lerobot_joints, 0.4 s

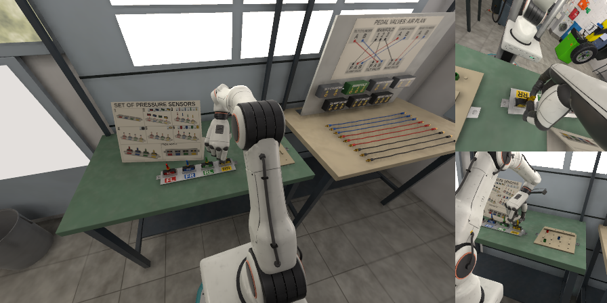R joints 5 33 79 -35 130 152, 548 -14 912, 0 0 -100, -91 42 0, 3, tips 25 49 154, 26 82 156, 9 64 89, -14 61 79, -31 60 72. Torso joints 421. Base. Camera 20 132 1492, 68 -21 -70, -30 -95 0
{"j1.pos": 4.7, "j2.pos": 32.6, "j3.pos": 79.2, "j4.pos": -34.7, "j5.pos": 129.8, "j6.pos": 152.4, "grip.pos": 2, "thumb_x.pos": 24.9, "thumb_y.pos": 48.7, "thumb_z.pos": 153.7, "index_x.pos": 25.8, "index_y.pos": 81.7, "index_z.pos": 155.5, "middle_x.pos": 9.1, "middle_y.pos": 63.9, "middle_z.pos": 88.6, "ring_x.pos": -14.0, "ring_y.pos": 61.0, "ring_z.pos": 79.2, "little_x.pos": -31.2, "little_y.pos": 59.6, "little_z.pos": 72.4, "t1.pos": 421.5, "forward.pos": 0.0, "left.pos": 0.0, "turn_left.pos": 0.0}

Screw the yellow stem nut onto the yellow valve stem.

{"j1.pos": -1.6, "j2.pos": 31.6, "j3.pos": 80.5, "j4.pos": -50.3, "j5.pos": 132.0, "j6.pos": 128.6, "grip.pos": 5, "thumb_x.pos": 25.6, "thumb_y.pos": 47.2, "thumb_z.pos": 153.6, "index_x.pos": 24.8, "index_y.pos": 84.0, "index_z.pos": 155.6, "middle_x.pos": 9.1, "middle_y.pos": 63.9, "middle_z.pos": 88.5, "ring_x.pos": -14.3, "ring_y.pos": 61.0, "ring_z.pos": 79.0, "little_x.pos": -30.7, "little_y.pos": 59.5, "little_z.pos": 72.6, "t1.pos": 421.6, "forward.pos": 0.0, "left.pos": 0.1, "turn_left.pos": 0.0}
